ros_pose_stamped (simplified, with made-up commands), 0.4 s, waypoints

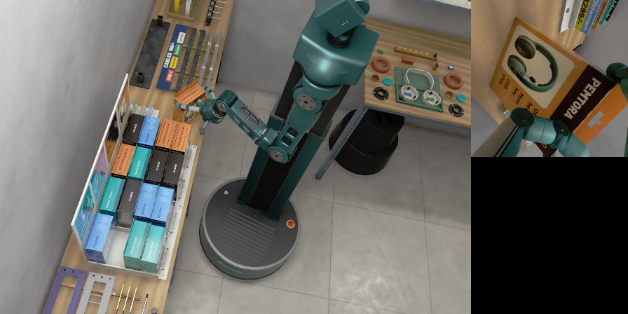R -9 -411 104, -30 -78 -55, -20 -52 83, 106, tips 0 27 100, 70 40 152, -67 39 152. Base. Camera 1040 0 1594, -52 -9 -85, -41 90 15
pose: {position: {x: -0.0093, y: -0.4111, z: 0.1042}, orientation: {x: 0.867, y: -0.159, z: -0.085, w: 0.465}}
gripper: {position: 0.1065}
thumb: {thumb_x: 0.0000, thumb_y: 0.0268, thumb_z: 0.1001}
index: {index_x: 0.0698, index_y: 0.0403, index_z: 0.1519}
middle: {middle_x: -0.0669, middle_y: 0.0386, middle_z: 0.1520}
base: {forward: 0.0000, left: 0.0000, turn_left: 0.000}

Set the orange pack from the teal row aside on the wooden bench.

pose: {position: {x: -0.0095, y: -0.4097, z: 0.1021}, orientation: {x: 0.868, y: -0.161, z: -0.085, w: 0.462}}
gripper: {position: 0.1046}
thumb: {thumb_x: 0.0000, thumb_y: 0.0267, thumb_z: 0.0992}
index: {index_x: 0.0698, index_y: 0.0403, index_z: 0.1529}
middle: {middle_x: -0.0649, middle_y: 0.0376, middle_z: 0.1540}
